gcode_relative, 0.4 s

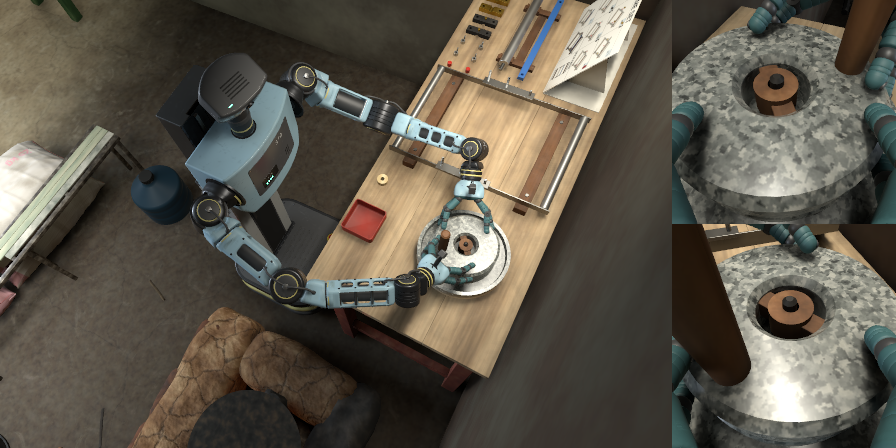R 666 14 903, 26 81 -52, 95 -31 0, 104, tips 19 -60 131, 19 60 131, -19 78 123, -19 -71 127. L 663 115 906, 27 -81 -52, -95 -32 1, 104, tips 19 60 131, 19 -60 131, -19 -79 123, -19 70 128. Base. Camera 741 -517 2278, -28 32 -91, 88 47 -11

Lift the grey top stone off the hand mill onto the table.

T1 G91 G1 X-1.3 Y-0.1 Z16.4
T1 M100 (ring) 0.0 8.9 -0.5
T2 G91 G1 X-1.4 Y0.7 Z16.0 A0.0 B0.0 C0.0 S104.2
T2 M100 (ring) 0.0 -7.9 -0.5
